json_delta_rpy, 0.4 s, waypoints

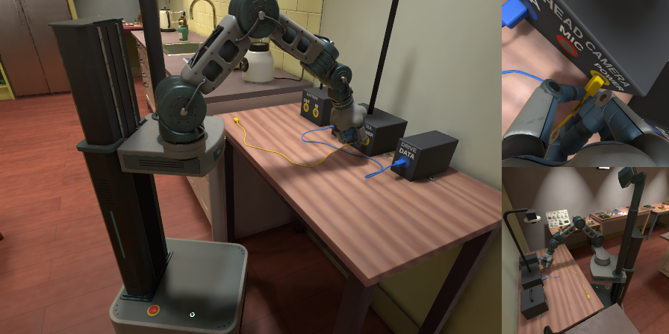R 615 97 55, 43 25 -87, 51 -86 0, 4, tips 0 -13 156, -23 0 94, 0 10 156, 16 0 122. Base. Camera 360 -829 482, -9 86 -51, 99 11 1

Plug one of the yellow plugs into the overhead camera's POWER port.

{"arm": {"position": {"x": 1.3, "y": 1.5, "z": 0.4}, "rotation": {"roll": 0.1, "pitch": -0.2, "yaw": 0.0}, "grip": 0.19, "thumb": {"thumb_x": 0.0, "thumb_y": -14.1, "thumb_z": 1.2}, "index": {"index_x": -0.5, "index_y": 0.0, "index_z": 4.4}, "middle": {"middle_x": 0.0, "middle_y": 12.9, "middle_z": 0.1}, "ring": {"ring_x": 7.5, "ring_y": 0.0, "ring_z": -13.4}}, "base": {"forward": -0.1, "left": 0.0, "turn_left": 0.0}}
